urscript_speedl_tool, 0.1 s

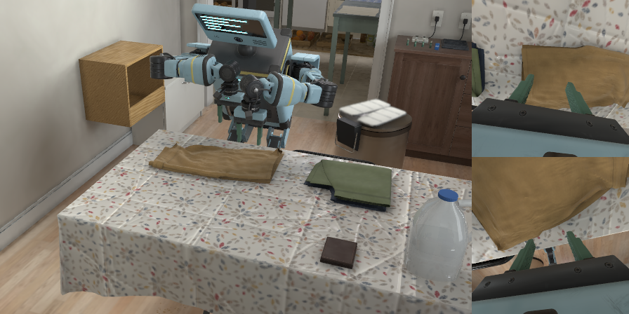R -11 806 1899, -1 100 1, -94 -1 34, 64. L 66 799 1705, -1 100 0, -94 -1 33, 64. Base. Camera 1690, 1 45 89, 100 -2 0

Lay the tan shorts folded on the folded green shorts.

speedl(in_tool([0.013, -0.030, 0.050, 0.00, 0.00, 0.00]), a=5) # right
rq_move(108) # right
speedl(in_tool([0.063, 0.102, 0.033, 0.00, 0.00, 0.00]), a=5) # left
rq_move(107) # left
set_base([0.000, 0.000, 0.00])
